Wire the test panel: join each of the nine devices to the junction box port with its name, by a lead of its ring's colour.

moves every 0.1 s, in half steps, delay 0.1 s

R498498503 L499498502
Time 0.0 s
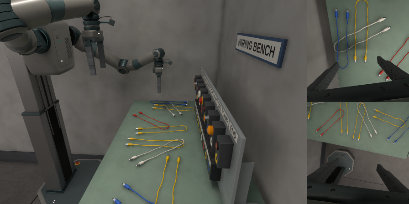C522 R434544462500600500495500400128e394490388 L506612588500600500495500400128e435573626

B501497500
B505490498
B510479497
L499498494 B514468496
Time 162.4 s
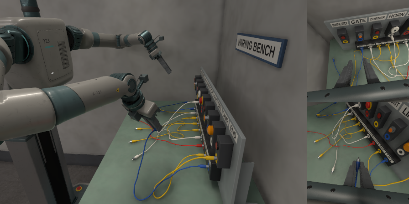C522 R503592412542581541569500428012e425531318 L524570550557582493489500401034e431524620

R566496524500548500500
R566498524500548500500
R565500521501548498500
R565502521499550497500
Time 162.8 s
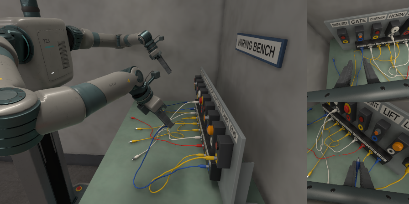C522 R515591417552581527546500411012e436536328 L524570550557582493489500401034e431524620

R565506518499550497500
R566508516500548500500
R562514514500548500500e561518578
R562516511500548500500
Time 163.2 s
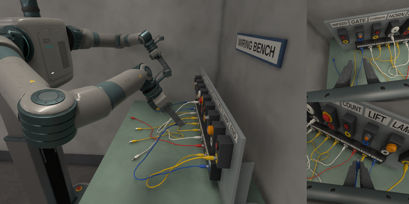C522 R527593420557581511518500402012e447540340 L524570550557582493489500401034e431524620

R559520508498546499500
R557524504498540499500
R552524501499526497500
R542522498501514498500
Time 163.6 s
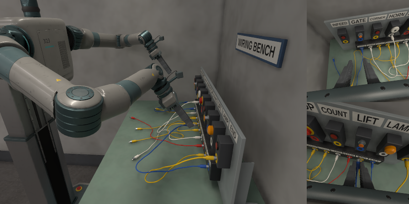C522 R537597422558581495492500400012e454543353 L524571550557582493489500401034e431524620

R527514496
hold
hold
hold
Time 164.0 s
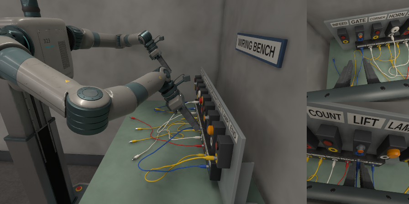C522 R542600422558581494489500401012e455544355 L524570550557582493489500401034e431524620

hold
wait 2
R495498497
hold
hold
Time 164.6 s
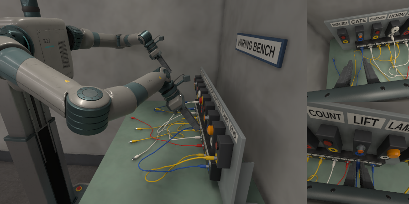C522 R542600422558581494489500401012e455544355 L524571550557582493489500401034e431524620

hold
R509498497
R519496496
R525496495
R523496494
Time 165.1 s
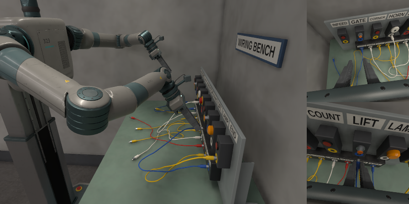C522 R544600421558581494489500401012e456544356 L523570550557582493489500401034e431524620

R524496496
R525496495
R528496494
R530496494
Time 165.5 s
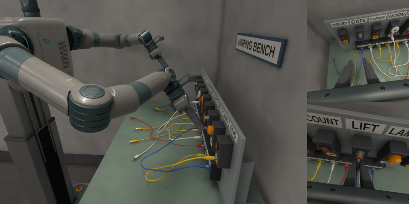C522 R547600421557582494489500401012e457544358 L523570550557582493489500401034e431524620

R526498493e508492510
hold
hold
hold
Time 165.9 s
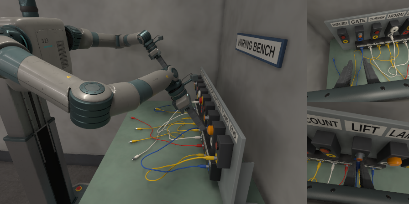C522 R548599421555583494489500401012e458542359 L523570550558582493489500401034e431524620

hold
hold
R510498495
R498498496
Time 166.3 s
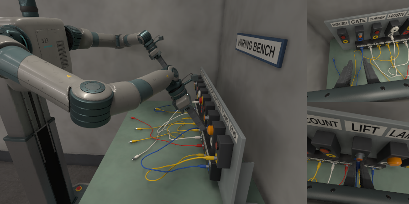C522 R548599421555583494489500401012e458542359 L523570550557582493489500401034e431524620

R495498497
hold
hold
L494496498
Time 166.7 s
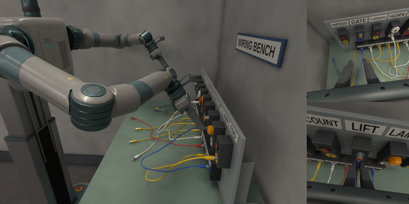C522 R548600421558581494489500401012e457543357 L524571550557582493489500401034e431524620

hold
hold
R497496498498500499522
hold
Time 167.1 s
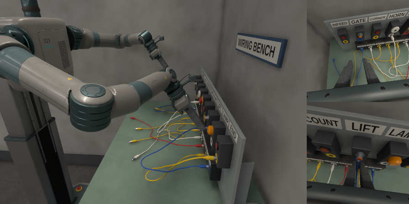C522 R548600421558581494489500401027e457543357 L524571550557582493489500401034e431524620

hold
hold
R489488495 L502508511
R472468489 L514528533502498501500
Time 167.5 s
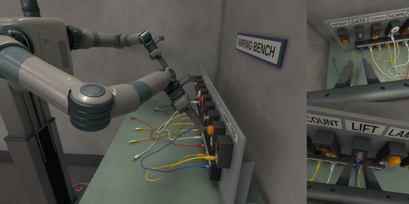C522 R547599421558581493489500401034e457543357 L524571551557582493489500401034e431524620

R452450471 L526550560500496500500
R436438451 L535568578500492500500
R427438429e457468420 L541578591501490498500
R427442414e446464410 L544584593501488498500
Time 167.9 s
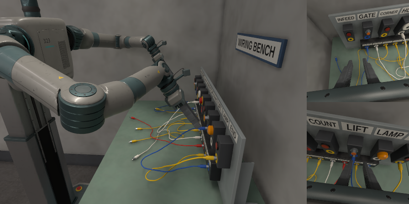C522 R538590414559581493489500401034e452539347 L530582563557582495492500400034e427525622

R428450405501500503500 L547586593501486498500
R429456399 L550588592501486498500
R432460396 L551590590501486498500
R434462395 L552592589501486498500
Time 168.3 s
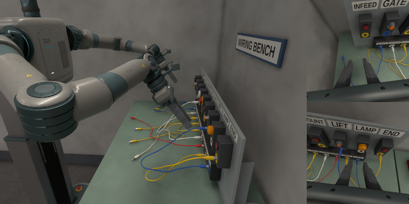C522 R526582397558581493489500401034e440534331 L538597579557582500500500400034e426529621

R436466394e412470419 L553594584501486498500
R437468392e407468423 L554596583501486498500
R438470390e402464427 L557596578501486498500
R438472390 L559598571501486498500
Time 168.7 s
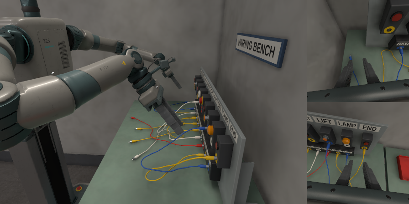C522 R516576379558581493489500401034e424528317 L548614594557582504508500400034e431536617

R439472389501500503500 L560594558501488498500
R440474390 L557588544502488497500
R445476397 L550574530
R450482408 L541558515501494498500
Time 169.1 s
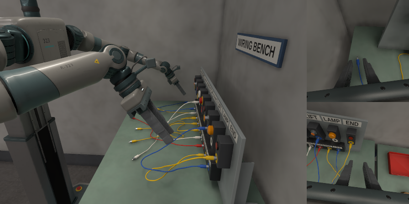C522 R506572361557582494489500401034e405523307 L558630603558581508514500401034e439546609

R464486431 L530538505
R478492460 L517520499e526512474
hold
hold
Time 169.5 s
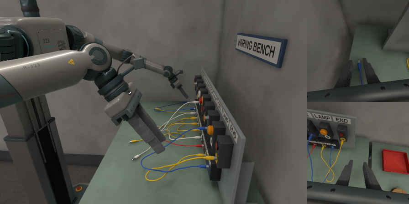C522 R501571352557582494489500401034e396520303 L562635603558581509515500401034e444549604

hold
hold
hold
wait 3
L497496498
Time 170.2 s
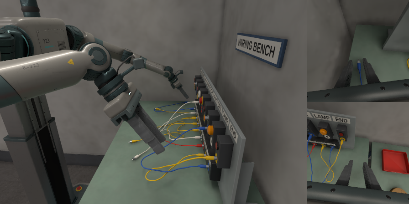C522 R501571352557582494489500401034e396520303 L562635603558581509516500401034e444549604

hold
hold
hold
L498520499500502500500
L498540499500504500500
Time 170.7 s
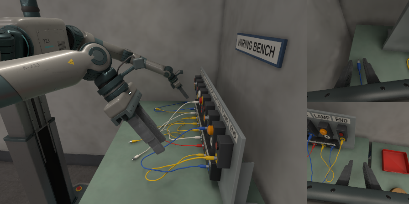C522 R501571352557582494489500401034e396520303 L562636603558581509515500401034e444549604

L498552499
L498546499501504498500
L498536499
L497526501
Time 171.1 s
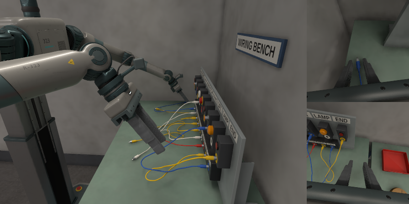C522 R502571352557582494489500401034e396520303 L562645603558581508513500401034e445554601

L497514501
hold
hold
L498498499500500500466
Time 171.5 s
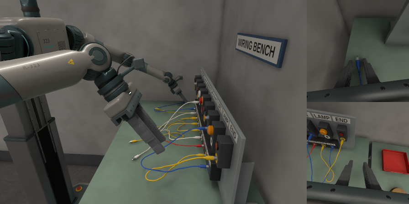C522 R501571352557582494489500401034e396520303 L562647603558581508513500401034e445555600

hold
hold
hold
hold
hold
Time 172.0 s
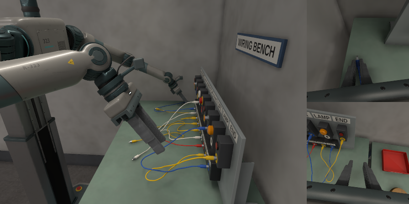C522 R501571352557582494489500401034e396520303 L562647603558581508513500401013e446555600

L488476500
L481450497
L468420491500502500500
L461400479498506499500
L456388464498510499500
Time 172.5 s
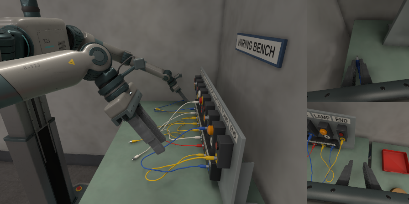C522 R502571352557582494489500401034e396520303 L559638602558581508512501401013e440549607

L453384448499512502500e462434551
L454384432499512502500
L455390418499512502500
L456400407499512502500
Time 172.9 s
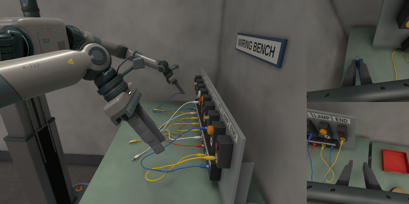C522 R501571352557582494489500401034e396520303 L551619593559581504506500400013e433538616

L462406397500512500500
L466416387500512500500
L473424380500512500500
L483436372497512501500
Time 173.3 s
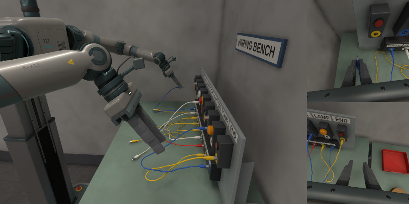C522 R501571352557582494489500401034e396521304 L545603576559581500500501400013e433535617

L491448368499512502500e553508466
L508464367500512500500e567516453
L523480372500510500500
L537502395500508500500
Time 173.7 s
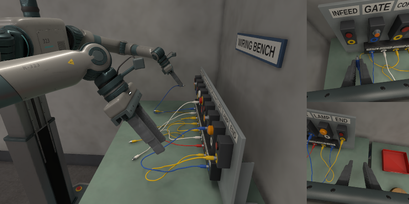C522 R501571352557582494489500401034e396521304 L545595553559581496493501400013e442537610

L546516422498508499500
L545524453
L538522475
L524514489
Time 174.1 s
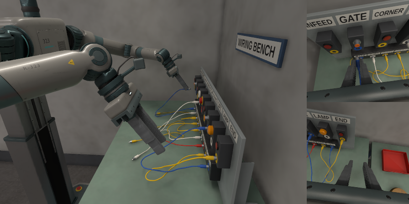C522 R502571352557582494489500401034e396520303 L553598540558581493489500401013e451541602

hold
hold
hold
hold
hold
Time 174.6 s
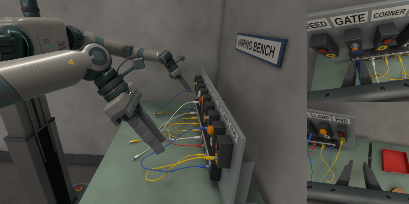C522 R501571352557582494489500401034e396520303 L555600540559581493489500401013e452542601

L499498502
hold
L499498502
L499498502
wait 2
L509498501
L519500500
L525498497
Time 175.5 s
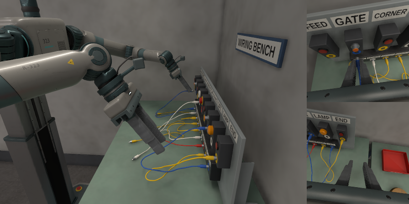C522 R501571352557582494489500401034e396520303 L557600540559581493489500401013e452542600

L524498496
L524498496
L524498499
L527498499
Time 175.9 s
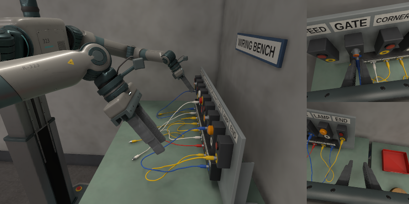C522 R501570352557582494489500401034e396520304 L560600539558581493489500401013e455543597

L530498498
L524498499
R502500501
hold
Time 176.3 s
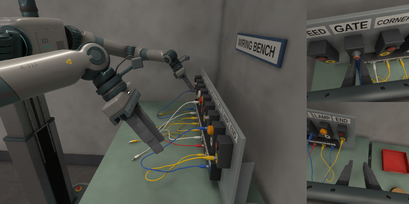C522 R501570352557582494489500401034e396521304 L561600539556582493489500401013e457543595

hold
L509498501
L498498503
L493498503
hold
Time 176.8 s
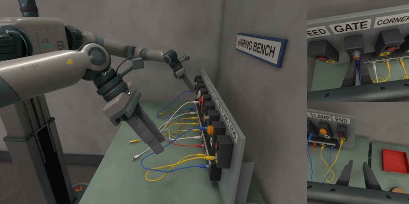C522 R502571351557582494489500401034e396521304 L561600539557582493489500401013e456543597

hold
L497498501
hold
hold
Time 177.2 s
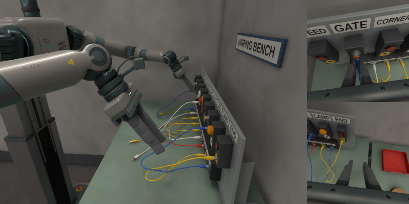C522 R501571351557582494489500401034e396520303 L561600539558581493489500401013e455543597

hold
hold
L494498501
L493498503
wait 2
L493498503502500501522
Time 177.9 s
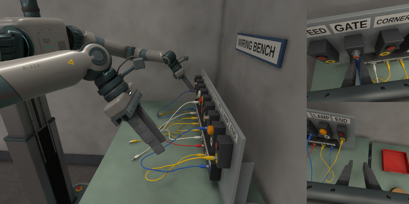C522 R501571351557582494489500401034e396520303 L561600539559580493488500401013e454543598

hold
hold
hold
L489484502499498502490
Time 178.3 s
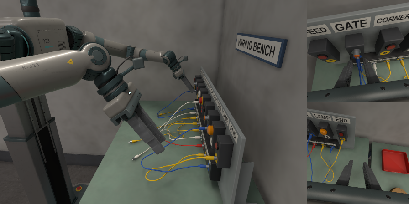C522 R501570352557582494489500401034e396520303 L560600540559581493488500401035e454543598

L471460505e495476516
L457456522501492506500
L451476547501486513500
L451518561501480517500
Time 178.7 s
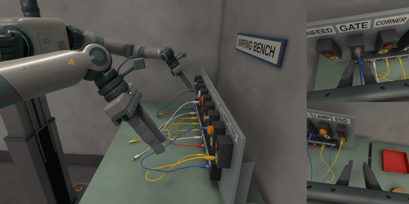C522 R501571352557582494489500401034e396520303 L555595543556583496493500400025e452539602

L451562568500478522500
L441594564500478522500
L426602562500476522500
L417604554499476521500
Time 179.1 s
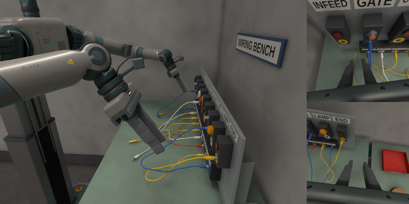C522 R501571352557582494489500401034e396520303 L545608554546589503506500400025e447541605

L413604546497476522500e472522513
L424604536497478519500e480524506
L440600526497480519500
L461588515497484515500
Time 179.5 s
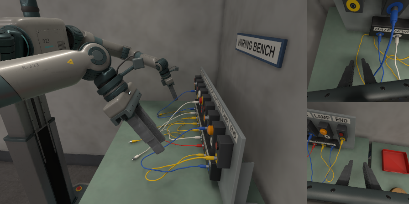C522 R501570352557582494489500401034e396520303 L532626561534594507519500402025e443545607

L478572507
L488550504
L493526503
hold
